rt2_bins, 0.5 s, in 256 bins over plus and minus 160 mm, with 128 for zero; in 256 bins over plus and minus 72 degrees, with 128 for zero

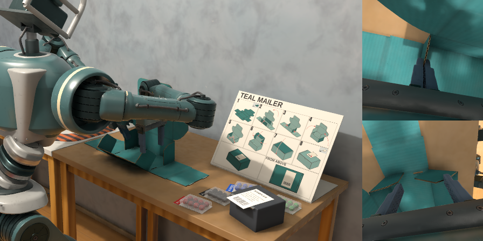R 412 -108 99, 5 -1 -100, -100 -1 -5, 81. L 488 104 61, 48 0 -88, 0 -100 0, 2. Base. Camera -687 -1159 684, 73 61 -31, 65 -76 4

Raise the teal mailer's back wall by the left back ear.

0 162 128 127 128 128 128 69 128 128 128 128 128 128 255 128 128 128
